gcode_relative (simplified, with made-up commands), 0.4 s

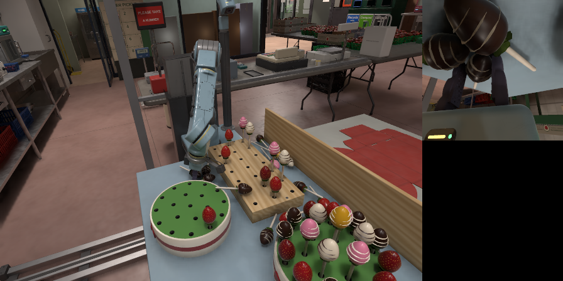R 480 -175 20, -18 -14 -97, 84 -54 -8, 36. Base. Camera 1153 -314 556, -83 26 -50, 34 94 -7

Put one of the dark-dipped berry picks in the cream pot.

G91 G1 X10.0 Y-2.5 Z35.1 A3.4 B-4.3 C0.6 S34.4
